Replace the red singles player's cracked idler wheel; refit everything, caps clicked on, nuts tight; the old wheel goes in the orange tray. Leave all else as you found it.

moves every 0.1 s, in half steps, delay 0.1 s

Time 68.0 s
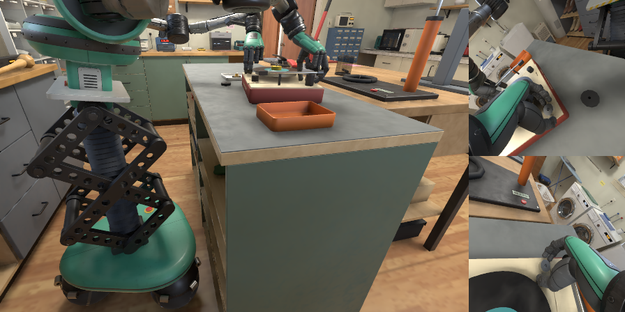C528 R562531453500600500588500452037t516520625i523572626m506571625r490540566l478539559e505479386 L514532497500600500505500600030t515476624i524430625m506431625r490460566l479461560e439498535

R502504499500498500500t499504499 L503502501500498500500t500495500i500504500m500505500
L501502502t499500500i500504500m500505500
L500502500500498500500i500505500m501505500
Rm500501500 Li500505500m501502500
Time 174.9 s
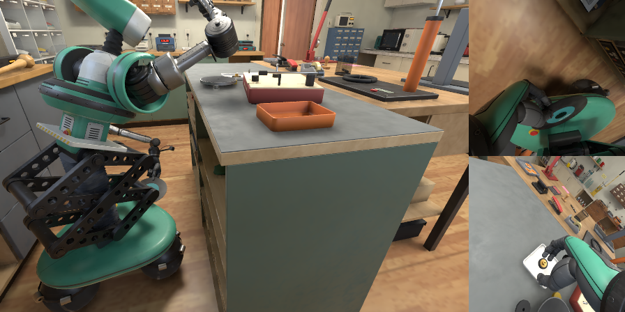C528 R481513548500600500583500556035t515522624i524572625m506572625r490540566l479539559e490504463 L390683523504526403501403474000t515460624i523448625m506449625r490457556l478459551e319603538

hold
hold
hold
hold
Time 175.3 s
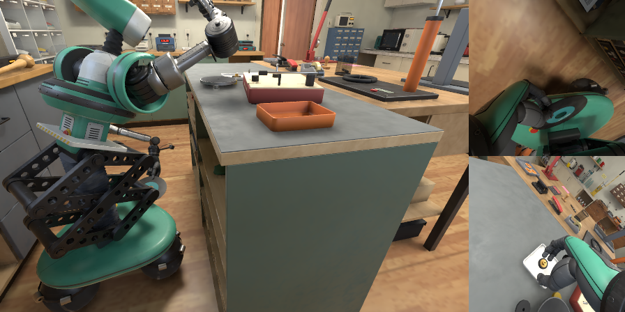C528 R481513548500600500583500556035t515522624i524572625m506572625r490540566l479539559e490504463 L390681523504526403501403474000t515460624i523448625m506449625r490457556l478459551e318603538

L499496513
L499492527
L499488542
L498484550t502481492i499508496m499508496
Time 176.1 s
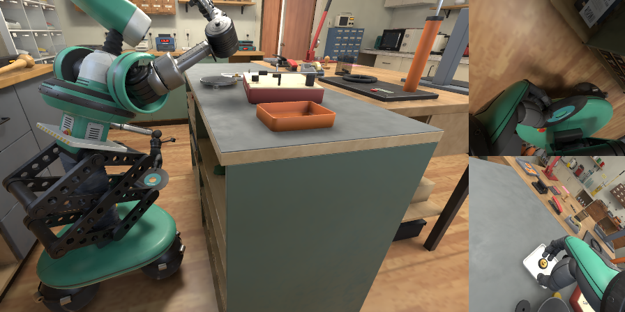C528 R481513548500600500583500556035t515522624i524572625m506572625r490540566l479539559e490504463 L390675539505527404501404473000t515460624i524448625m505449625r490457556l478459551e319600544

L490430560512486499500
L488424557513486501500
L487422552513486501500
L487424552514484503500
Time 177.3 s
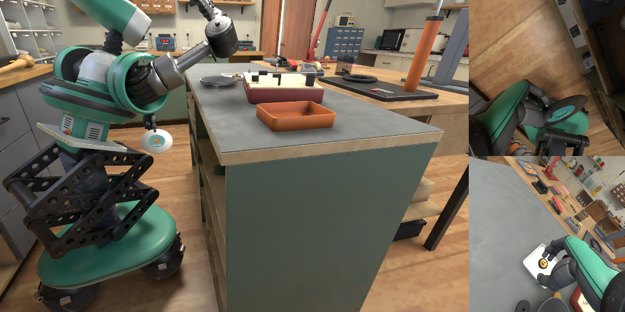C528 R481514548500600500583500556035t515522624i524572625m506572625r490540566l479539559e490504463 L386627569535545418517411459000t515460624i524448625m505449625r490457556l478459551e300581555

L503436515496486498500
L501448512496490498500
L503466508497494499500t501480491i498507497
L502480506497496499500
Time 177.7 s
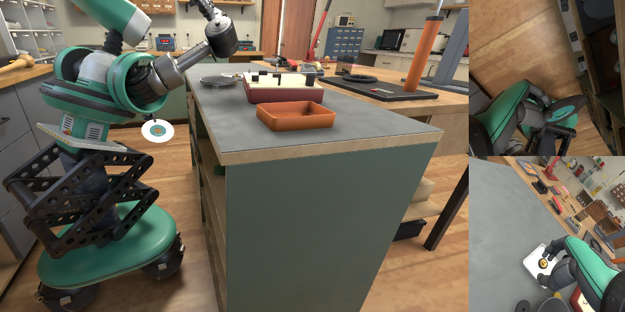C528 R481513548500600500583500556035t515522624i524572625m506572625r490540566l479539559e490504463 L387614572543542420520409463000t515460624i524448625m505449625r490457556l478459551e298577557

L501490502
hold
hold
hold
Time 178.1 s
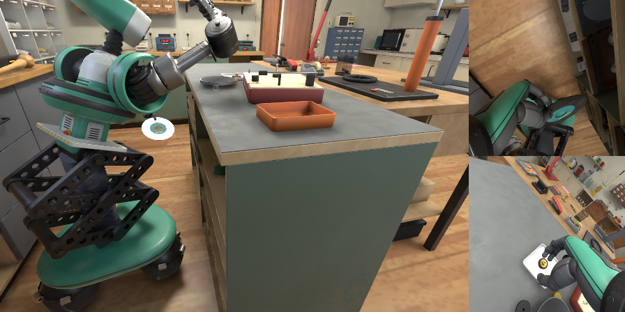C528 R481513548500600500583500556035t515522624i524572625m506572625r490540566l479539559e490504463 L387612573544542420520409464000t514460624i523448625m505449625r490457556l478459551e298576557

R500500500 L500498500
L500494500502500499500
R500502500e499492496 L500488500e498488497
Re500486493 L499482498e499480496
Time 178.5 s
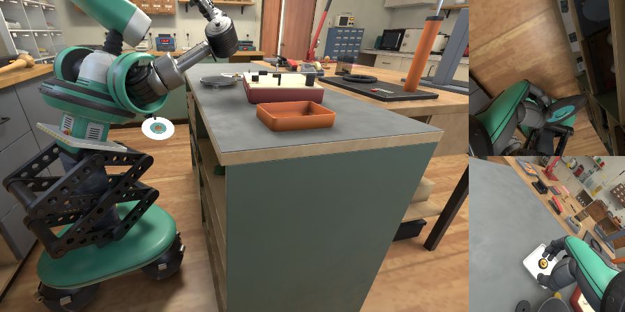C528 R481514548500600500583500556035t515522624i524572625m506572625r490540566l479539559e490504463 L388612573544542421520409463000t514460624i523448625m505449625r490457556l478459551e298576557

Re500482490 L499476498e503476493
Re500482490 L499476498e503474493
R500504500e499476488 L500472500e504470492
Re498474487 L500468500e504466492
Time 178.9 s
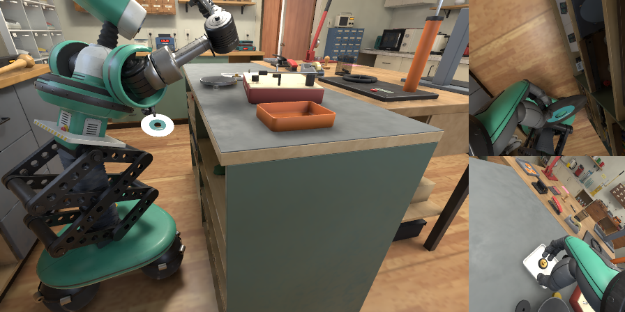C528 R481514548500600500583500556035t515522624i524572625m506572625r490540566l479539559e490500460 L387606573544542421520409463000t514460624i523448625m505449625r490457556l478459551e299570556

Re497470485 L499464498e505462489
Re497468485 L500462500e505458489
R502502499e496464483 L500460500e505454489
Re494464485 L500458500e505454489
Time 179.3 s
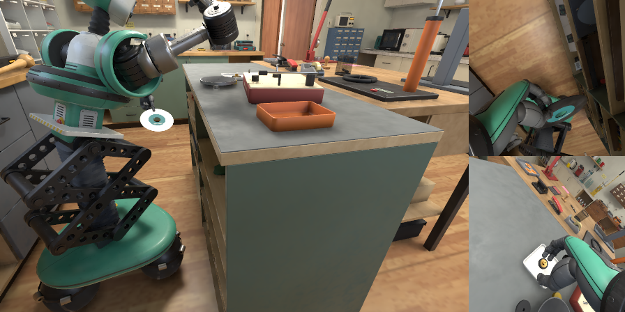C528 R481513548500600500583500556035t515522624i524572625m506572625r490540566l479539559e490495458 L387599573544542421520409463000t514460624i523448625m505449625r490457556l478459551e299564555

Re495464486 L500456500e505454489
Re494464487 L500454500e507454488
R499502498e494462487 L499456498503500501500e507452488
Re492462488 L499454498e507452488
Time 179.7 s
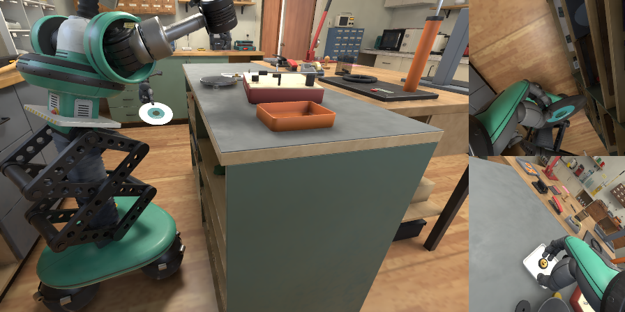C528 R482514548500600500583500556035t515522624i524572625m506572625r490540566l479539559e489487454 L387589573544542421520409463000t514460624i523448625m505449625r490457556l478459551e301554553

Re493462490 L499454498500500500500e508452490
Re492462491 L500456500e508452490
R499500498e492462491 L502458499e508454490
Re493464493 L500460500e508456490
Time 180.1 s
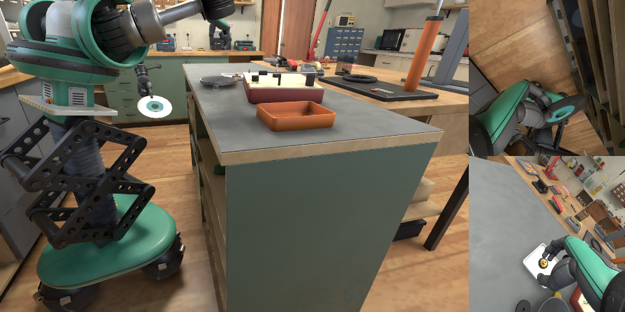C528 R481514548500600500583500556035t515522624i524572625m506572625r490540566l479539559e487479452 L387580573544542421519409463000t514460624i523448625m505449625r490457556l478459551e302544550

Re491466494 L500462500e508456490
R500498500500500500500e492464496 L500464500e508456490
R502498499e492468496 L499468498e508460490
Re493474497 L499472498e506468491
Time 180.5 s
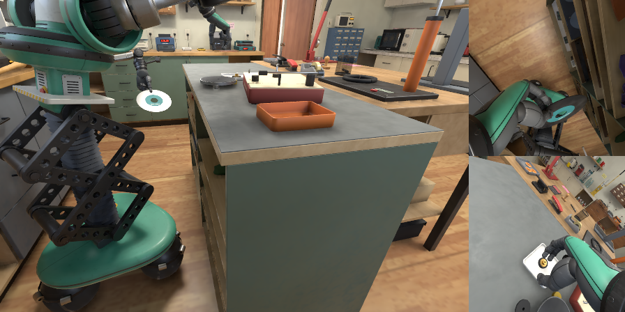C528 R481514548500600500583500556035t515522624i524572625m506572625r490540566l479539559e485471451 L387572573544542421519409463000t514460624i523448625m505449625r490457556l478459551e304534548

Re496480498 L500476500e505476494
R499498498e496484498 L500480500e507480495
Re496486498 L500482500498500501500e505484497
L500486500e505490497
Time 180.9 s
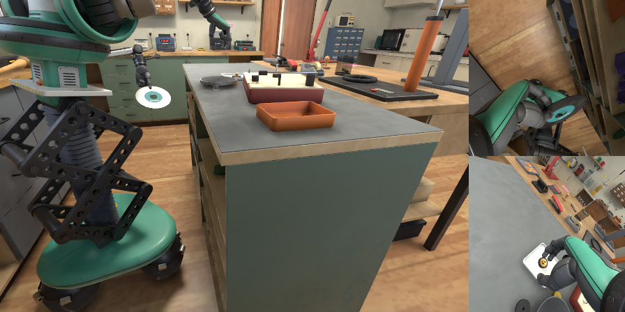C528 R481514548500600500583500556035t515522624i524572625m506572625r490540566l479539559e484467450 L387568573544542421520409463000t514460624i523448625m505449625r490457556l478459551e305529547

R500498500 Le503498498
L500496500
hold
hold
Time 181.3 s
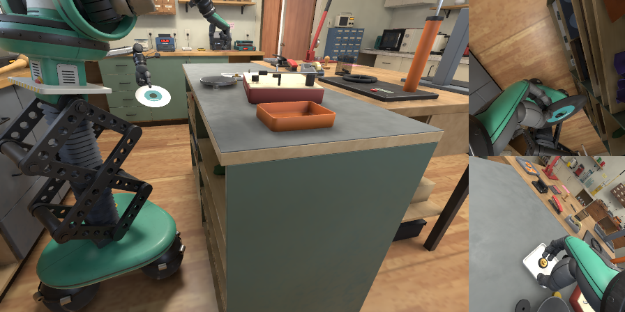C528 R481514548500600500583500556035t515522624i524572625m506572625r490540566l479539559e484465450 L387567573544542421520409463000t514460624i523448625m505449625r490457556l478459551e306528546

hold
hold
R504496492 L500486500499496498500t500481492i498508497m501508496
R510496483 L502472499496492498500
R515496475500498500500 L502456499496490498500
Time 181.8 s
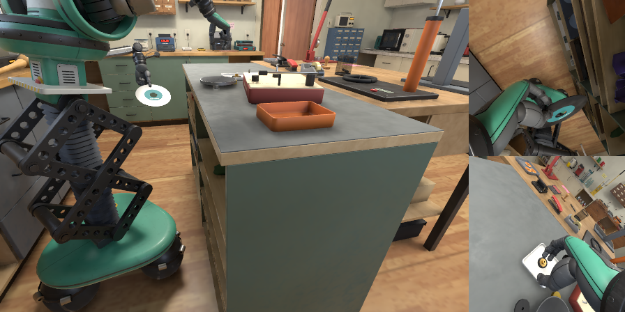C528 R482513547500600500583500556035t515522624i524572625m506572625r490540566l479539559e484465449 L388565573546541421520409464000t514460624i523448625m506449625r490457556l478459551e306528546

R517496472500496500500 L502444499495486496500
R523494467500494500500 L504430499492482496500
R527494462500494500500 L504420499491480494500e482480505
R530494455500494500500 L504416499490478492500e472470509
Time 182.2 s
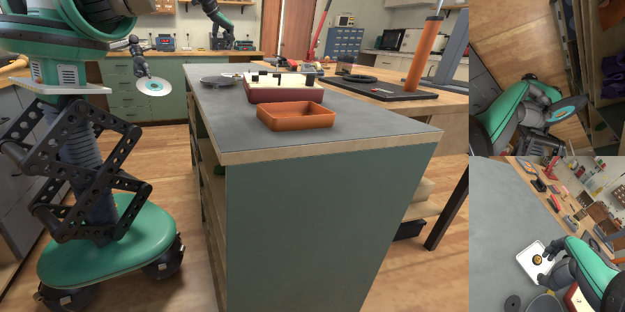C528 R487513540500600500581500559035t515522624i524572625m506572625r490540566l479539559e487467440 L389551573557536426522407472000t514460624i523448625m507449625r490457556l478459551e302525547

R531494453500496500500 L504416499490478492500
R532494451500494500500 L508420497492478491500
R535492452500494500500 L513428498493476493500
R534492450500494500500 L522448497493476493500
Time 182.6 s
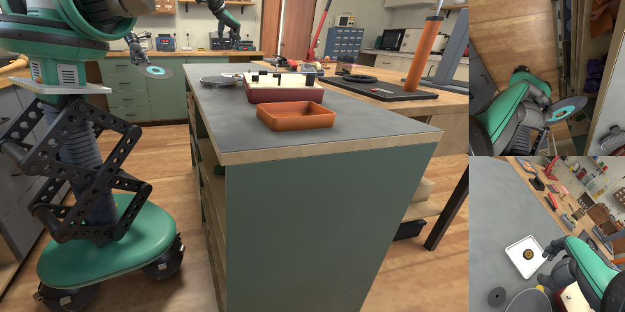C528 R493512531500600500578500562035t515522624i524572625m506572625r490540566l479539559e488468432 L390536573569529433521404479000t514460624i523448625m507449625r490457556l478459551e299521548

R532492451500494500500 L534464496495476493500
R532494451500494500500 L543484495495478493500
R532494451500494500500e496508445 L548494496497478495500
R532496454500494500500e495508450 L551502497497478495500
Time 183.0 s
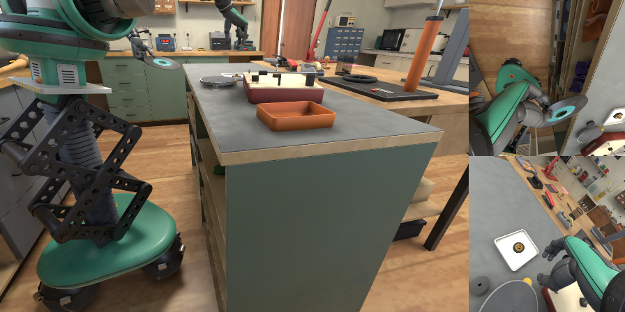C528 R500511521500600500576500565035t515522624i524572625m506572625r490540566l479539559e488471420 L398529572580524445520403487000t514460624i523448625m507449625r490457556l478459551e300522548

R530494458500494500500e494508456 L553504496498478497500
R526498463e494510463 L550508495498478497500t501480492e527530494
R521494471500496500500 L550504495499478496500e529528492
R516496477 L552506494498478497500
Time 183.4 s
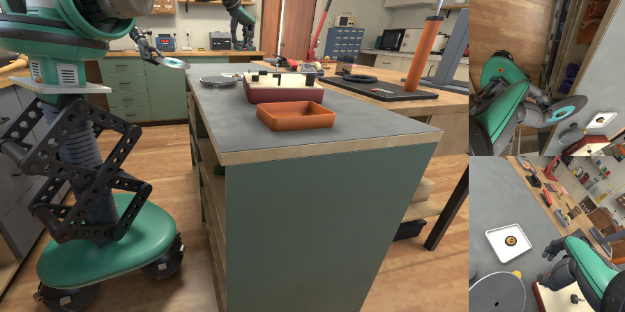C528 R506510513500600500573500568035t515522624i524572625m506572625r490540566l479539559e487473411 L409530572588521458519402491000t514460624i523448625m507449625r490457556l478459551e305525547

R514496481500498500500 L553502496499476496500
R509498484 L550504495499476496500
R506498491 L549506493499478496500
L550504495499480496500
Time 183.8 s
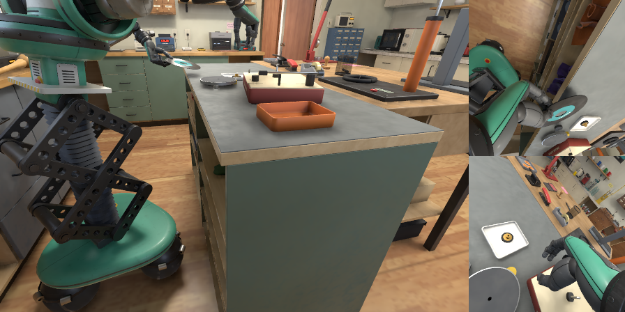C528 R509509509500600500572500569035t515522624i524572625m506572625r490540566l479539559e486474407 L420531571595518473517402495000t514460624i523448625m507449625r490457556l478459551e310530546

L548504496499480496500
L541504496499482496500
R499500498 L533502495501484497500
L522500497499490498500
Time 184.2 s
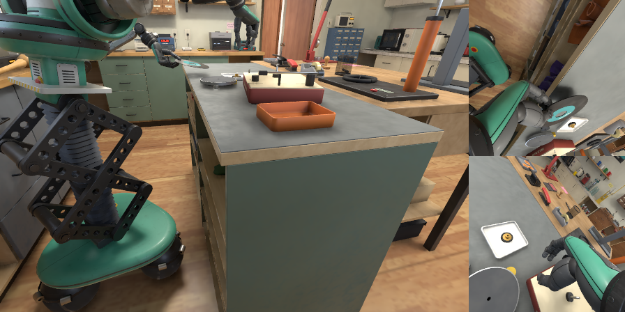C528 R509509509500600500572500569035t515522624i524572625m506572625r490540566l479539559e486474406 L430532571598515486515401498000t515460624i523448625m507449625r490457556l478459551e316533544

L513500498499494498500
hold
hold
hold
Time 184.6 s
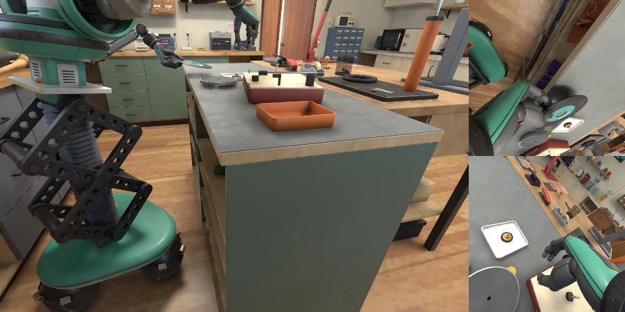C528 R509509509500600500572500569035t515522624i524572625m506572625r490540566l479539559e486474406 L433532571598514490514401499000t514460624i523448625m507449625r490457556l478459551e318533544

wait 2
Lt502480491i499507497m498509495
hold
B504504500
Li498506497m500508496 B510512500
B517521500
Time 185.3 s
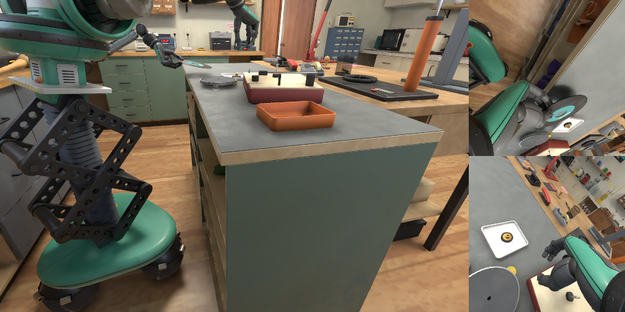C528 R509509509500600500572500569035t515522624i524572625m506572625r490540566l479539559e486474407 L432532571598514490514401499000t515460624i524448625m505449625r490457556l478459551e318534544

B524529500
B530535500
B535541500
B538544500
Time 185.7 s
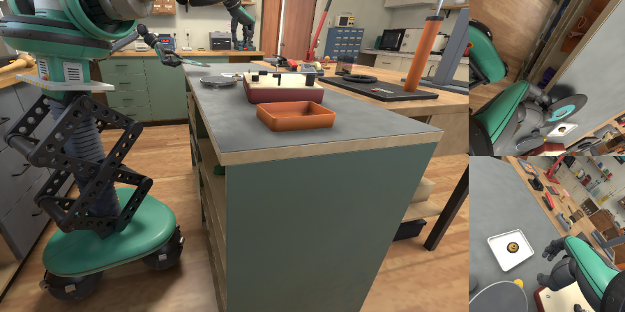C528 R504509526500600500572500569035t515522624i524572625m506572625r490540566l479539559e481474426 L428532588598514490514401499000t515460624i524448625m507448625r490457556l478459551e313534564

B539546500
Li498507498m498509496 B539546500
B538545500
B536542500
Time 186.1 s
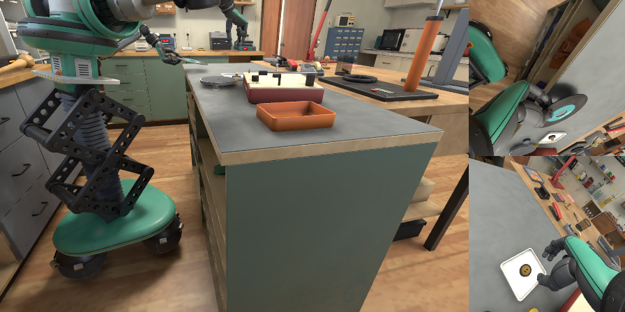C528 R499509548500600500572500569035t515522624i524572625m506572625r490540566l479539559e476474445 L423532610598514490514401499000t515460624i524447625m507448625r490457556l478459551e309533583

B532537500
B526531500
B520524500
B513516500
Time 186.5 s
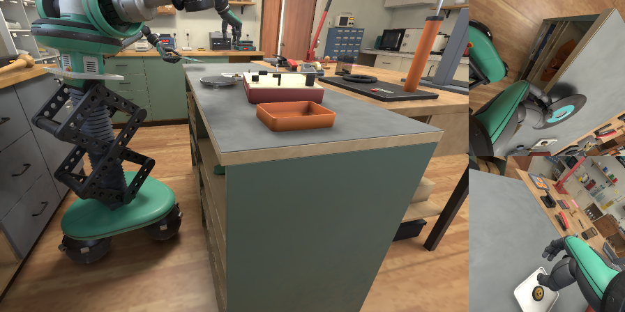C528 R494509568500600500572500569035t515522624i524572625m506572625r490540566l479539559e471474465 L418533631598514490514401499000t515460624i524447625m505449625r490457556l478459551e304533603

B506507500
hold
hold
hold
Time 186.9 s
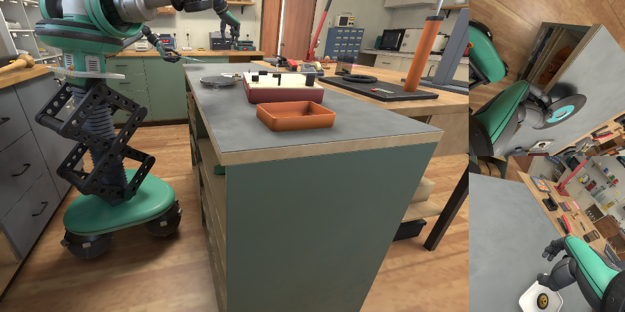C528 R493509573500600500572500569035t515522624i524572625m506572625r490540566l479539559e470474471 L416533636598514490514401499000t515460624i524447625m505449625r490457556l478459551e302533608

hold
hold
L498516501499500496500
L499534498500500493500
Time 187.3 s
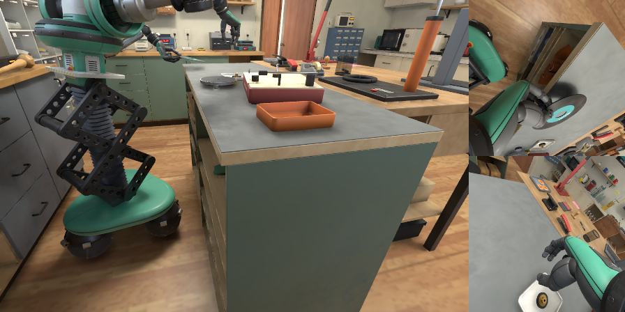C528 R493509573500600500572500569035t515522624i524572625m506572625r490540566l479539559e470474470 L417532635598514490514401499000t515460624i524447625m505449625r490457556l478459551e302533608

L501544497499498491500
L500544500499498491500
L500544500499500491500
L499540498500500493500
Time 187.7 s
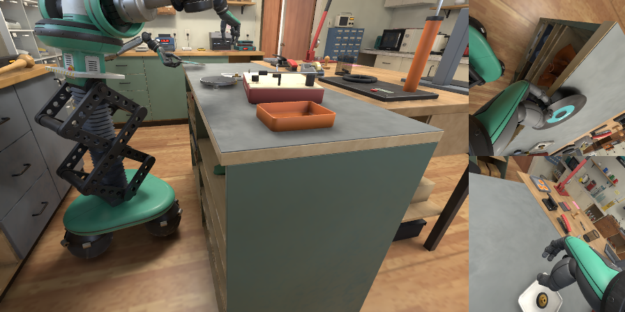C528 R493509573500600500572500569035t515522624i524572625m506572625r490540566l479539559e470474470 L417540635599508490508400500000t515460624i524447625m505449625r490457556l478459551e300537604

L499530498
L500520500
L500514500
L500512500t501481492i498508497m500508496
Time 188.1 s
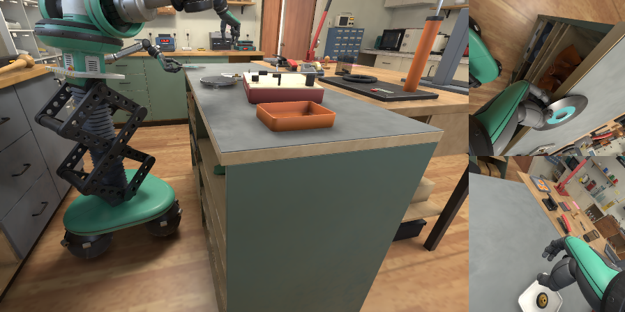C528 R493509573500600500572500569035t515522624i524572625m506572625r490540566l479539559e470474470 L417547635599505490505400500000t515460624i524447625m505448625r490457556l478459551e298539601

hold
hold
hold
hold
hold
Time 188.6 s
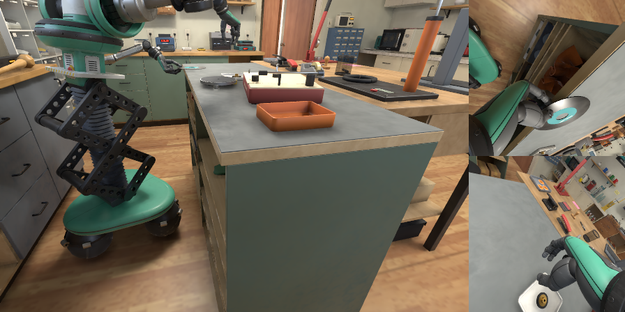C528 R493509573500600500572500569035t515522624i524572625m506572625r490540566l479539559e470474470 L417548635599505490505400500000t515460624i524448625m506448625r490457556l478459551e298540600

Lt500490497i499504499m500505498
Lt500499500i500501500m500501500
Lt500501500i500499500m500499500
Lt500501500i500498500m500498500
Lt500501499i500497499m500498499
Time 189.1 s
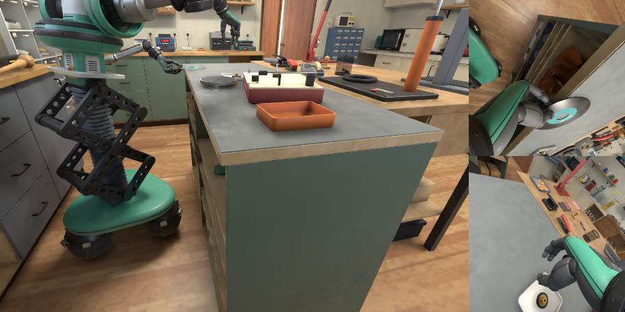C528 R493509573500600500572500569035t515522624i524572625m506572625r490540566l479539559e470474470 L417548635599505490505400500000t515462624i524447626m506447626r490457556l478459551e298540600

Lt500502500i500497500m500497500
Lt500508500i500491500m500490500r500502504l500500502
Lt500514500i500486500m500486500r500501504l500501503
Lt500514500i500486500m500486500r500502507l501502506
